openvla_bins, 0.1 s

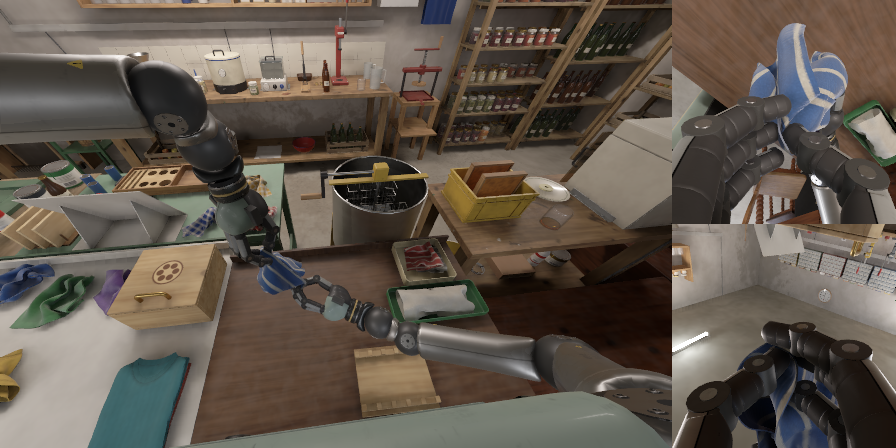R -102 172 620, -92 -35 17, -39 81 -44, 0, tips 0 -5 145, 23 -5 143, 0 13 148, -23 -5 143. L -154 61 476, 16 77 62, 63 -56 54, 0, tips 0 8 144, 23 -5 145, 0 -10 147, -23 -6 146. Base. Camera 777, 0 -69 -73

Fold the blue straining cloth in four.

132 126 128 125 135 119 0 128 128 128 128 128 128 128 128 128 128 128 128 126 129 129 128 124 123 0 128 128 128 128 128 128 128 128 128 128 128 128 128 128 128
